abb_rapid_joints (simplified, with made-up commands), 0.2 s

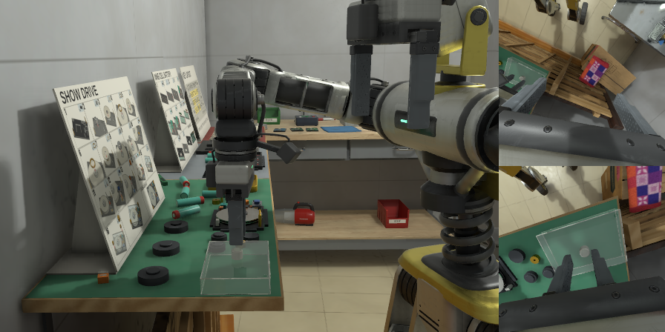R joints 103 11 -96 87 -77 87 -84, 429 16 1075, 0 0 -100, 35 94 0, 31. L joints 155 54 -114 110 -46 106 -126, 310 240 1284, 0 0 -100, 0 100 0, 110. Torso joints 477. Base. Camera 608 734 1348, -26 -94 -22, -96 27 -2
T_ROB_R: MoveAbsJ [102.9,10.7,-96.2,87.4,-77.1,87.0,-83.6], v10, fine, tool0;
T_ROB_R: g_MoveTo 31.0;
T_ROB_L: MoveAbsJ [154.7,54.0,-114.4,109.8,-46.1,106.2,-125.7], v10, fine, tool0;
T_ROB_L: g_MoveTo 110.0;
Set_torso [477.0];
Set_base [0.0,0.0,0.0];

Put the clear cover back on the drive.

T_ROB_R: MoveAbsJ [102.5,9.8,-95.9,86.2,-77.4,87.3,-88.3], v30, fine, tool0;
